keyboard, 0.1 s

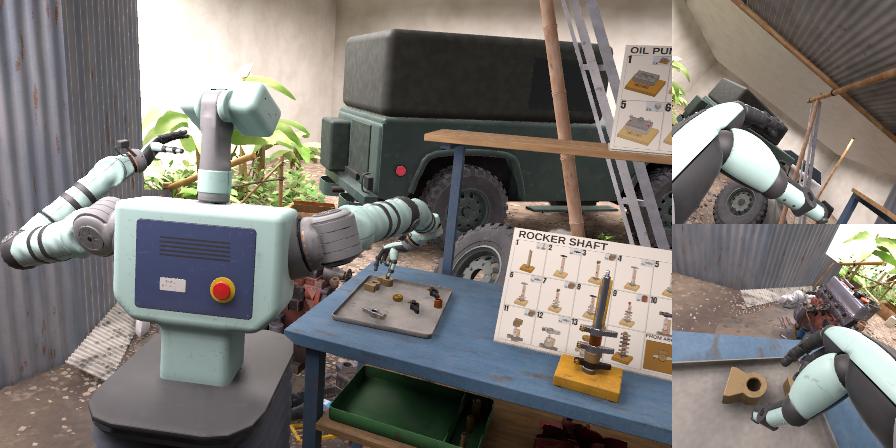R 171 573 1615, -34 92 -20, -50 1 87, 34, tips 13 7 105, 13 72 105, 6 36 63. L -411 203 1546, 99 -15 7, 12 37 -92, 81, tips 13 10 103, 18 -89 104, 3 -89 105. Base. Camera 633, 1 26 97, 100 -5 0

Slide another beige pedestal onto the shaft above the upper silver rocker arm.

R> s1
